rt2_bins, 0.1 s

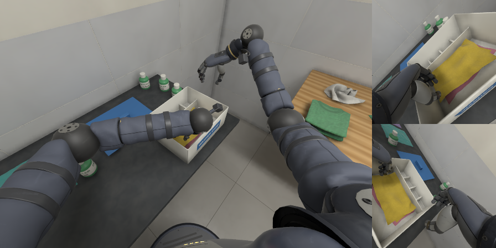R 658 -274 213, 10 4 -99, 46 88 8, 49, tips 15 14 124, 21 79 126, 4 79 125, -13 80 122, -28 81 109. L 488 -103 89, 0 0 -100, -91 -42 0, 21, tips 15 -29 125, 21 -64 125, 4 -65 125, -13 -65 122, -32 -67 109. Base. Head -15 50. Camera 125 -21 606, 62 -17 -77, -26 -97 0

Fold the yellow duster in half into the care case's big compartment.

0 128 128 128 128 128 128 122 128 128 128 128 128 128 128 128 128 128 128 128 128 128 128 128 128 128 128 128 128 201 128 128 128 128 128 128 128 128 128 128 128 128 129 128 128 128 128 128 128 128
